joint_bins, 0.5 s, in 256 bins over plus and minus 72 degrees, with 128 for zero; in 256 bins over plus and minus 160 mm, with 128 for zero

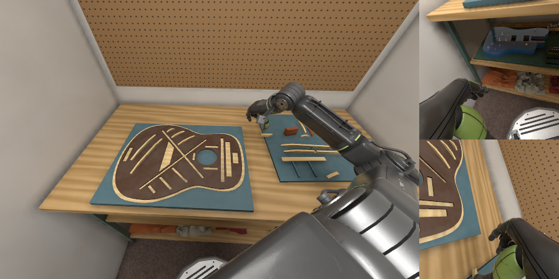R joints 5 67 7 112 53 -74 2, 449 -468 1000, 4 -29 -96, 99 17 -1, 44, tips 15 6 125, 15 87 126, 6 44 74, -10 40 66, -21 39 59. L joints -60 8 14 135 38 -47 1, 146 220 773, -8 -38 -92, -98 -13 14, 96, tips 15 12 123, 21 -106 124, 4 -106 125, -13 -107 122, -28 -104 102. Torso joints 463. Base. Head -29 46. Camera 90 -40 1435, 61 -33 -72, -48 -88 0

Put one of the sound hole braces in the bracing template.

105 129 149 124 138 147 83 117 128 128 128 128 128 128 128 128 128 128 128 128 128 128 128 128 128 128 128 128 128 128 255 128 128 128 128 128 128 128 128 128 128 128 128 128 128 128 128 128 128 128 128 128
